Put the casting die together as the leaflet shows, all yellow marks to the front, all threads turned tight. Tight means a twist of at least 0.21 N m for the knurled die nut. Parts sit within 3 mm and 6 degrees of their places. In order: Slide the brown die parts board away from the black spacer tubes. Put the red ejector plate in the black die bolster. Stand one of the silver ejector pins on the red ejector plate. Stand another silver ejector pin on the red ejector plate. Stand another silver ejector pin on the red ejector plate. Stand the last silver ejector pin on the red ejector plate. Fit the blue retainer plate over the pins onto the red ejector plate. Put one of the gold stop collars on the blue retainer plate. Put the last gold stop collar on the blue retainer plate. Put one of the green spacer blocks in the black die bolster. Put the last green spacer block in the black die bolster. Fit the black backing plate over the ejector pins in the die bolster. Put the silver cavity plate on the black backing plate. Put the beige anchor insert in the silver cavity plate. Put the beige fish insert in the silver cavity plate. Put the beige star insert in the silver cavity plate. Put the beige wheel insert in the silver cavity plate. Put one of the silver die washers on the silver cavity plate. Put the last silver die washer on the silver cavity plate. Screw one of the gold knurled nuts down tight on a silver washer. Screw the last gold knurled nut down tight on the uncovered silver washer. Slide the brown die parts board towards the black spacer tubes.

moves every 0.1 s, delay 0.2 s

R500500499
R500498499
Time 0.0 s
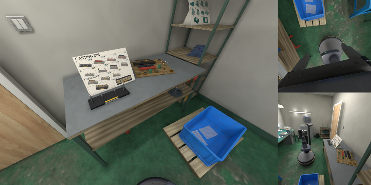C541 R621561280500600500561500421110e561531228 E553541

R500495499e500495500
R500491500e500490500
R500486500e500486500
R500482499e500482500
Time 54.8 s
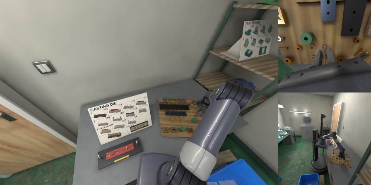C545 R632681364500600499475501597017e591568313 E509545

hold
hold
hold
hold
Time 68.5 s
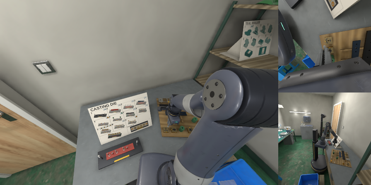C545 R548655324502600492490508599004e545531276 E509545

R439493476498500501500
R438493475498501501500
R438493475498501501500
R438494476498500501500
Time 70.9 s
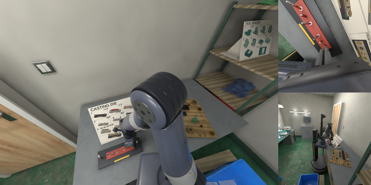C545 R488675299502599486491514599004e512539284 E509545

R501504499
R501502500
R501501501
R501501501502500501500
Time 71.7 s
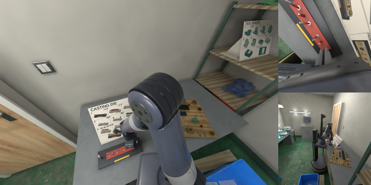C545 R488677299501600492491508599004e511540283 E509545

R501500498505500501500
hold
hold
R501500500500500500510
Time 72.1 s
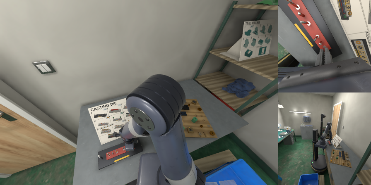C545 R488677298500600500491500600004e510539281 E509545

hold
hold
R501500499
hold
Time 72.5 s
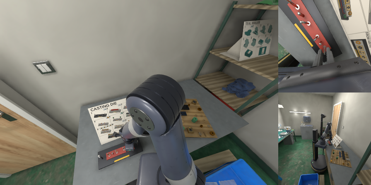C545 R488677298500600500491500600014e510539281 E509545

hold
hold
hold
R501482500500500500537
R504464502
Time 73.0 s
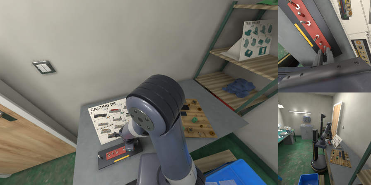C545 R488678298500600500491500600014e510539281 E509545

R517458511500501500500
R532464522
R545478531500502500500
R551494535500502500500
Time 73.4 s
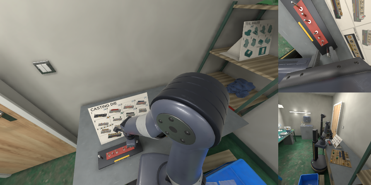C545 R495662303500600500491500600042e527532272 E509545

R554504538
R555507538500502499500
R555508538501502499500
R555508538501502499500
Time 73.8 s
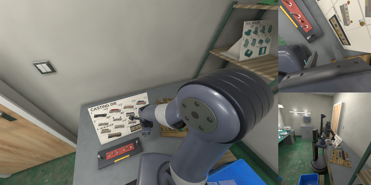C545 R517661319499600499494501600051e535532277 E509545

R554508537
R555509537501502499500
R555508537501502499500
R555508538500502499500
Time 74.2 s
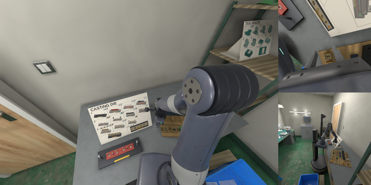C545 R539665335499600500497500600051e542535289 E509545

R553508537500502499500
R553509536
R553509536501501499500
R553509536501502499500
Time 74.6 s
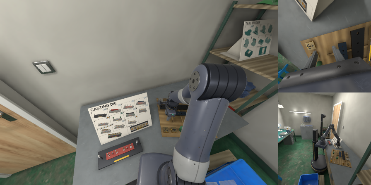C545 R563668351500600499500501600051e553542302 E509545

R549511533
R541514528
R526517518
R511518507
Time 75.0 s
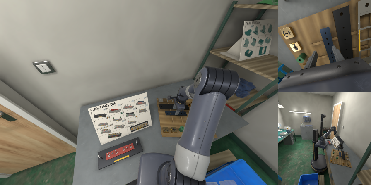C545 R583673366500600500501500600051e564552312 E509545

R503512501
hold
hold
hold
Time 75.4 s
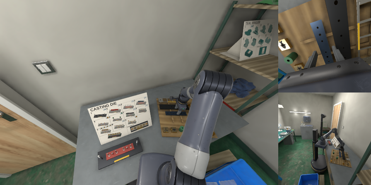C545 R586678368500600500501500600051e566556316 E509545

hold
hold
R499499499
hold
R499499499
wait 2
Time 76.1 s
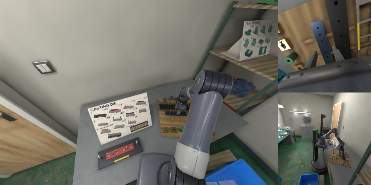C545 R586678368500600500501500600051e566556315 E509545

R500515498
R501528497
R501525497
R500513499
R500504499
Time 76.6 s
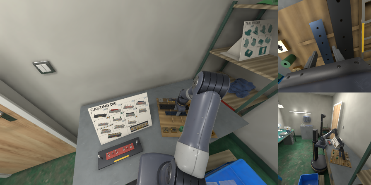C545 R586685367500600500501500600051e568560319 E509545

hold
hold
R500500499500500500460
R500500499500500500460
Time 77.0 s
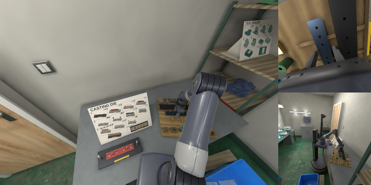C545 R586688367500600500501500600051e568561320 E509545

R500499499500500500460
R500499499500500500460
hold
hold
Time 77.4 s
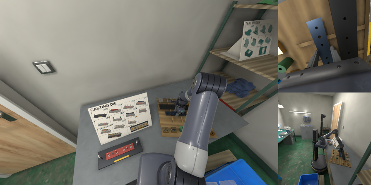C545 R586688367500600500501500600039e568561320 E509545

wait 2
R497482496
R491466490
R476465476500499499500
R462473463500497500500
R455480455500496500500
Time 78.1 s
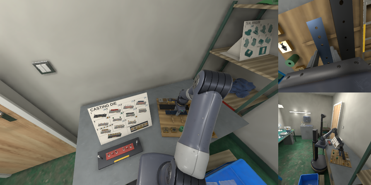C545 R581678362501600500501500600039e563552313 E509545

R455486454499495500500
R453488455499494501500
R451488456500494501500
R449489457500495501500
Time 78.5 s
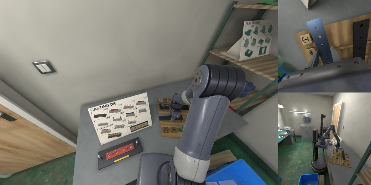C545 R561671343501600500493500600039e552540299 E509545

R448489459500495501500
R446489461500494501500
R445488462499494500500
R444488464499495501500
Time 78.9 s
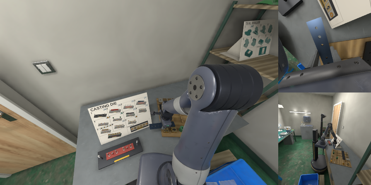C545 R538666325501600501485500599039e541533284 E509545

R443489467500495501500
R442489468500494501500
R441488470499494501500
R440488472499495501500
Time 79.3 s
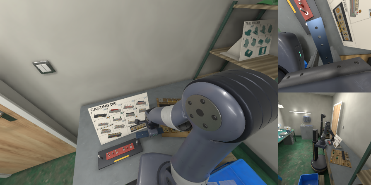C545 R514662310501600501477500597039e534530272 E509545

R438489474499495501500
R439492476499494501500
R438497477500494501500
R448511480500496501500
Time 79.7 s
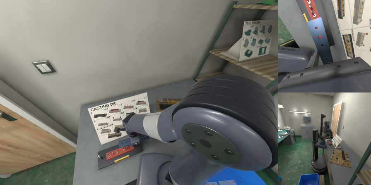C545 R488658298501600500469500595039e527531268 E509545

R460523485
R477526493499499501500
R491523498
R499514500500500501500
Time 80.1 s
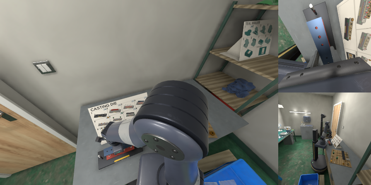C545 R471666292501600500465500594039e511536271 E509545

R500505500
R500501500
hold
hold
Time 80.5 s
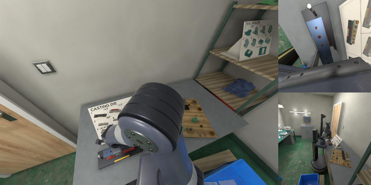C545 R470670291500600500465500594039e508538272 E509545

R501498500
hold
hold
R502499500
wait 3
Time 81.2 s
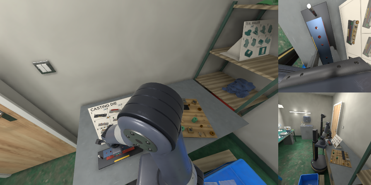C545 R470670292500600500465500594039e508538273 E509545

R501501501
R501504501
R501507501
R501507500
hold
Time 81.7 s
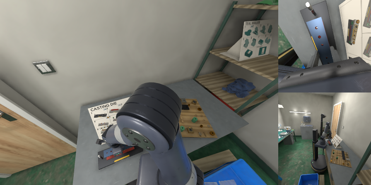C545 R470672292500600500465500594039e506539274 E509545

R501500500
hold
hold
R501508499
R501519499
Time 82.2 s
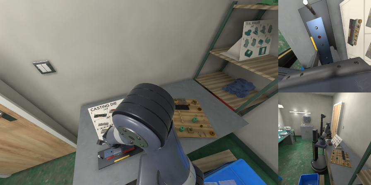C545 R470674292500600500465500594039e505540274 E509545

R501523500
R501521500
R501515500
R501508500
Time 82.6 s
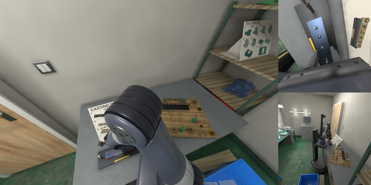C545 R470682292500600500465500594040e497545278 E509545

R501502500
hold
hold
R501501500500500500510
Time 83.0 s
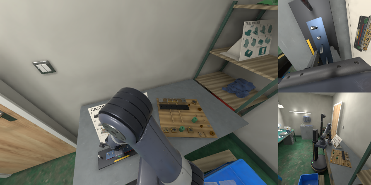C545 R470685292500600500465500594039e495547279 E509545

R501501500500500500508
hold
hold
hold
hold
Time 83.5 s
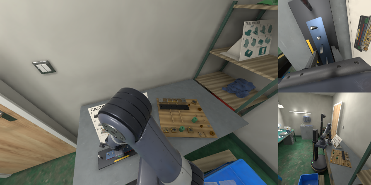C545 R470686292500600500465500594047e495547279 E509545

R501479500
R503459501
R513450505
R526450512
R543467521
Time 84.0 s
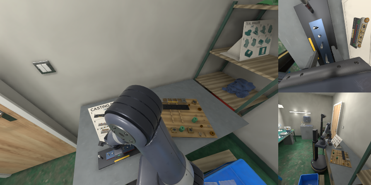C545 R472674292500600500465500594047e508538274 E509545

R557485527
R562498529
R565503529
R565505528500499499500
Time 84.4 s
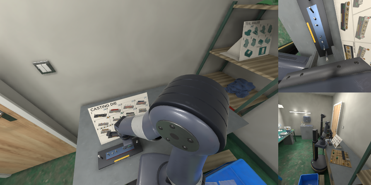C545 R491662302499600500465500594047e526532272 E509545

R565506526
R567506525
R567506524
R568505523
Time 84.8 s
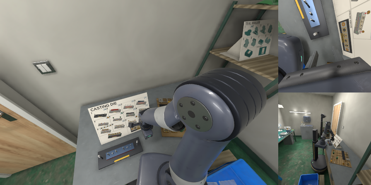C545 R518664314499600499464501593047e536532278 E509545

R569505522501499499500
R567506519
R569506518
R568505516500500498500
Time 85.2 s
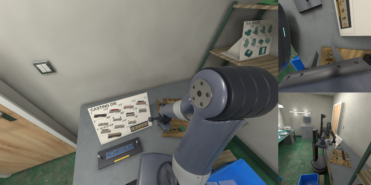C545 R547666323499600499464500593047e547534285 E509545

R569505515
R570506514
R570506512500499499500
R568506510
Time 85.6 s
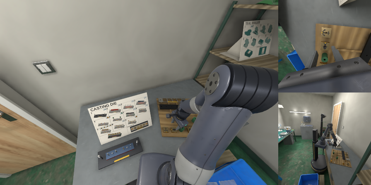C545 R576668331500600499464501593047e561538292 E509545

R571506509
R569506507
R568506506
R562508506
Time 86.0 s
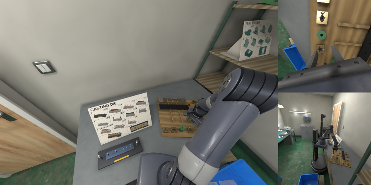C545 R605671335500600499463501593047e577545296 E509545

R554512505501499499500
R535516503
R514517501500500499500
R504512500
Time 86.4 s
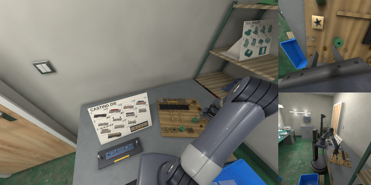C545 R630675338500600500462500593047e590555299 E509545

hold
hold
hold
hold
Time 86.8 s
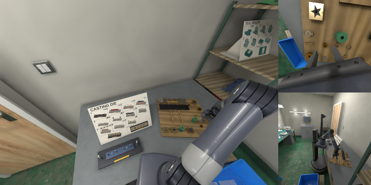C545 R632679338501600500462501593047e592557300 E509545

hold
R498500499
hold
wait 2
R498516500500500500484
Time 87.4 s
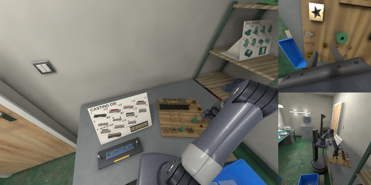C545 R632679338501600500462501593047e592557300 E509545

R497531501
R498526500500501500500
R500512500
R500504499
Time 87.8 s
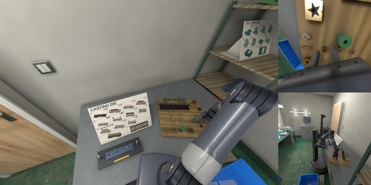C545 R631689338500600499463501593031e594562303 E509545

hold
hold
hold
R500500500500500500468
hold
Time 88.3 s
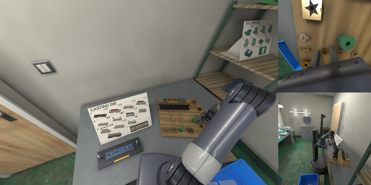C545 R631690338501600500463501593031e595563304 E509545

R499499499
R499499499
hold
hold
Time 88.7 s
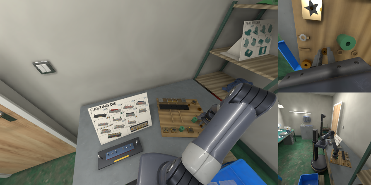C545 R631690338501600500463501593017e595563304 E509545

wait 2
R492485499
R481472497
R460474495
R443483493
R434487492
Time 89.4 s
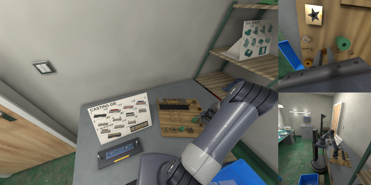C545 R626683337501600500463501593017e588555301 E509545

R434490491
R434490490
R435490489
R435490489
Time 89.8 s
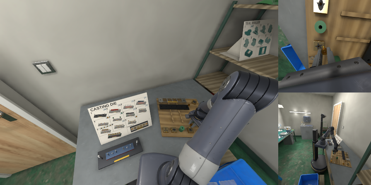C545 R597677334501600500463501593017e571544298 E509545

R433490487500501501500
R434490486
R436490485
R436490484
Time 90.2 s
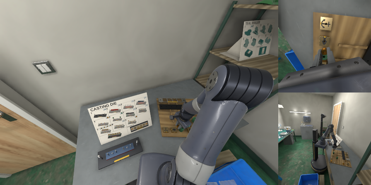C545 R569673328502600500464501593017e555537293 E509545

R435490483
R434490482
R437491481
R437491479500501502500
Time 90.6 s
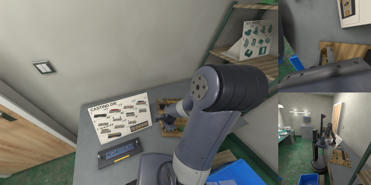C545 R541669321502600500464501593017e541533284 E509545

R437490479
R438490478
R437490477
R437490475
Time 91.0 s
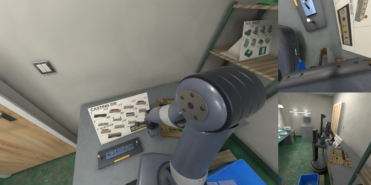C545 R514665312501600501465500594017e531532275 E509545

R437489473
R439490472499501501500
R439492472
R439498472
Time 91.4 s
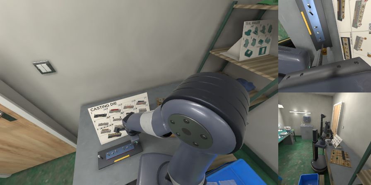C545 R487660301501600501465500594017e523532270 E509545

R442508473
R458525481
R475538489
R490536496
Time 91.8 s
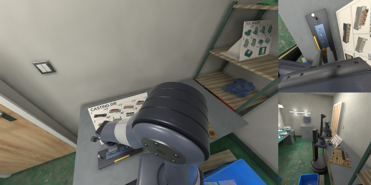C545 R462662289501600500465500594017e507537269 E509545

R497525499
R500514500
R501507500
hold
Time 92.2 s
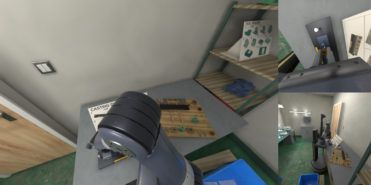C545 R458675287501600500465500594017e497544272 E509545

hold
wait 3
R502499501
hold
hold
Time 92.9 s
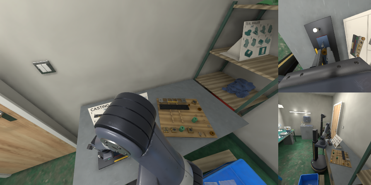C545 R459676287500600500465500594017e497544272 E509545

hold
R501502500
R501505500500500499500
R501507500
R501508500
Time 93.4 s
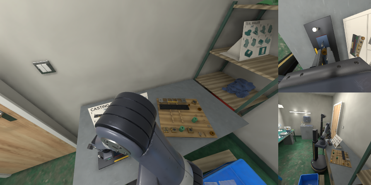C545 R459677288501600500465500594017e496545273 E509545

R502510500
R501511500
R501509500
R501507500
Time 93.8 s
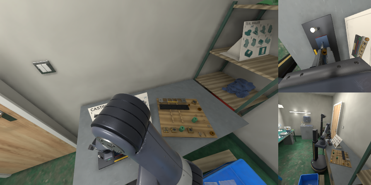C545 R459681288501600500465501594017e493547274 E509545

hold
hold
R501501500500500500510
hold
